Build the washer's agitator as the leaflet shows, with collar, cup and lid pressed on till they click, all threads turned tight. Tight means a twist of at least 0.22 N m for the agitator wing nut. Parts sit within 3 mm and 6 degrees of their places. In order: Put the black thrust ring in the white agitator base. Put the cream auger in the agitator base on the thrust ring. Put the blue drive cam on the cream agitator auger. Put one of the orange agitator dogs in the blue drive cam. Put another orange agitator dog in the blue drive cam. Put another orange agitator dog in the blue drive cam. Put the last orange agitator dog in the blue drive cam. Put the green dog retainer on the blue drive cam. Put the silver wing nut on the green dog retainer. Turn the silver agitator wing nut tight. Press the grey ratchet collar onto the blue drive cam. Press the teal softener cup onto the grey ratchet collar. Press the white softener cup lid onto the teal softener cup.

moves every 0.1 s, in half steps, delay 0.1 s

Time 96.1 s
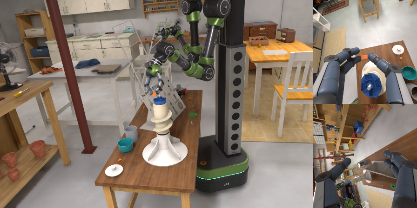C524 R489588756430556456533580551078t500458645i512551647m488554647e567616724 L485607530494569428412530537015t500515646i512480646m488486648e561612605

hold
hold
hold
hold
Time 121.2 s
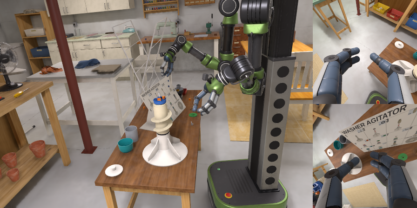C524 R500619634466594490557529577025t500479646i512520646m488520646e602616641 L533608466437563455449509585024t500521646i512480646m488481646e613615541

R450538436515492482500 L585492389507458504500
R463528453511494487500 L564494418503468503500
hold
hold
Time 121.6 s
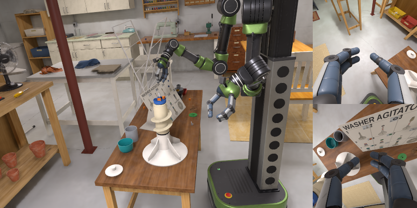C524 R493626624476597497556516581025t500478646i512520646m488520646e592615640 L546607449446564445431504573024t500521646i512480646m488481646e609616537

R501500498 L508496496500496500500
hold
hold
hold
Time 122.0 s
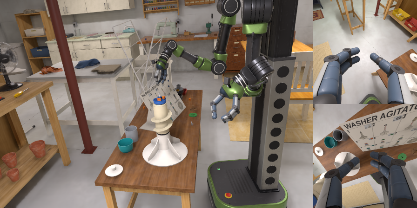C524 R492626623477597498556514582025t500478646i512520646m488520646e590615640 L548606447448564443428504570024t500521646i512480646m488481646e609616537

hold
hold
L501500503
hold
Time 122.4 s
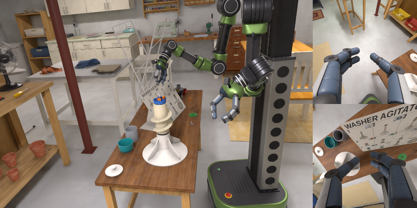C524 R491626623477597498556514582025t500478646i512520646m488520646e590615640 L548606447448564443428504570024t500521646i512480646m488481646e609616537

hold
hold
hold
B502495500
B504487500
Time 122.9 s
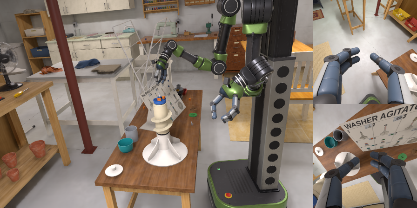C524 R492626623477597498556514582025t500478646i512520646m488520646e590615640 L548607447448564443428504570024t500521646i512480646m488481646e609616537

B508477500
B511468499
B514459499
B516451499
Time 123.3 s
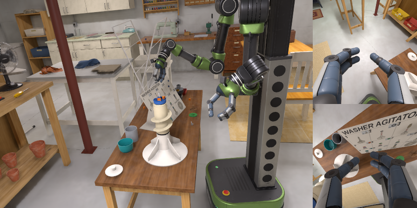C524 R489626631477597499556514582025t500478646i512520646m488520646e587615648 L545607455448564443428504570024t500521646i512480646m488481646e606616546

B518445499
B520440498
B522436498
B523433499
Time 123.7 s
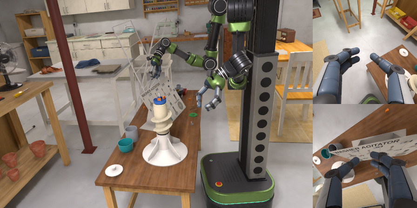C524 R481627654477597498556514582025t500478646i512520646m488520646e580615671 L537607478448564443429504570024t500521646i512480646m488481646e598616568

B523432499
B522432498
R504498501 B522434498
B521437499
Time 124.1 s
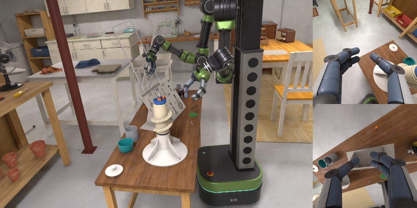C524 R472627683477597498556514581025t500478646i512520646m488520646e571615699 L527607507448564443429504570024t500521646i512480646m488481646e588616596

B520442499
B518447499
B515454499
B513462499
